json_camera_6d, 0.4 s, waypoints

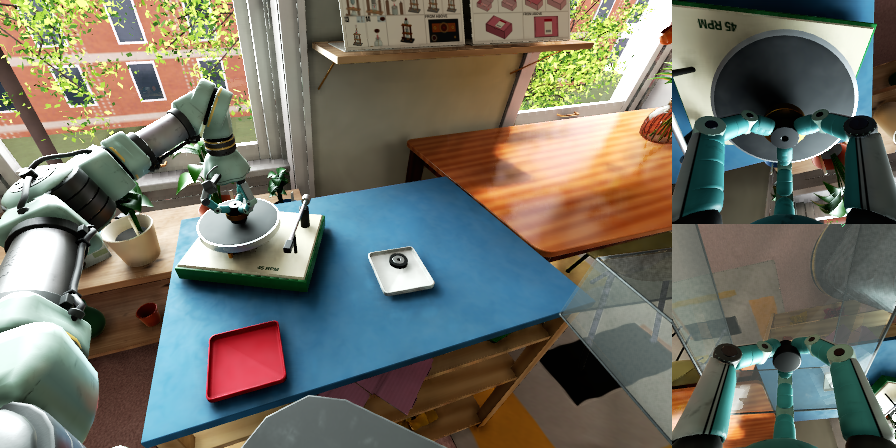R 456 108 236, 0 79 62, -91 -25 32, 15, tips 0 -13 144, 14 10 144, -13 9 145. L -234 -34 699, 0 78 62, -89 28 -36, 24, tips 0 20 132, 16 -10 132, -18 -10 132. Base. Head 24 38. Camera 533, 0 -78 -62
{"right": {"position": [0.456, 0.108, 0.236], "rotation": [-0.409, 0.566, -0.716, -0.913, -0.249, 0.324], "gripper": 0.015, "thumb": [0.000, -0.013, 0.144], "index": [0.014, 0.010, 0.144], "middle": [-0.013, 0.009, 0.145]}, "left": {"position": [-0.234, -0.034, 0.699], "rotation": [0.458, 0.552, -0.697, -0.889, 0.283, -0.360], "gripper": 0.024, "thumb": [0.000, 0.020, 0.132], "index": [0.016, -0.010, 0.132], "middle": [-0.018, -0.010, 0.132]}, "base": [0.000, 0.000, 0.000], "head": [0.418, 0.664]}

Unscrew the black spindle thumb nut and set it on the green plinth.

{"right": {"position": [0.455, 0.106, 0.234], "rotation": [-0.409, 0.566, -0.716, -0.913, -0.250, 0.324], "gripper": 0.042, "thumb": [0.002, 0.016, 0.124], "index": [-0.032, -0.014, 0.080], "middle": [0.033, -0.014, 0.089]}, "left": {"position": [-0.235, -0.035, 0.697], "rotation": [0.982, 0.110, -0.151, -0.186, 0.609, -0.771], "gripper": 0.009, "thumb": [0.000, 0.014, 0.128], "index": [0.007, -0.005, 0.126], "middle": [-0.008, -0.004, 0.126]}, "base": [0.000, 0.000, 0.000], "head": [0.418, 0.664]}
